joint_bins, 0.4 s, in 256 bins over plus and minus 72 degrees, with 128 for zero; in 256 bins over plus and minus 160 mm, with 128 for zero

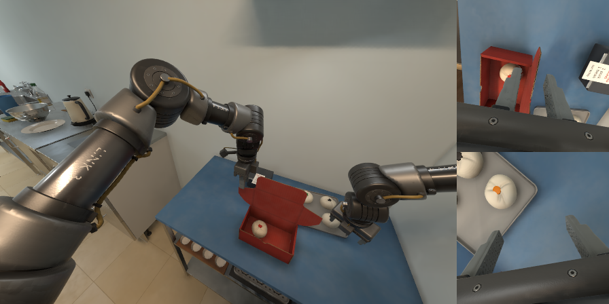R joints 109 36 -133 121 -69 -19 40, 488 -354 129, 25 -27 -93, -74 -67 0, 85. L joints 115 -5 -128 78 -54 32 -112, 572 24 215, 0 0 -100, 95 -30 0, 31. Torso joints 778. Base. Camera 136 13 670, 80 14 -58, 17 -99 0

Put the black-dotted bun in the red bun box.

114 122 139 79 134 136 88 198 128 128 128 128 128 128 128 73 128 128 128 128
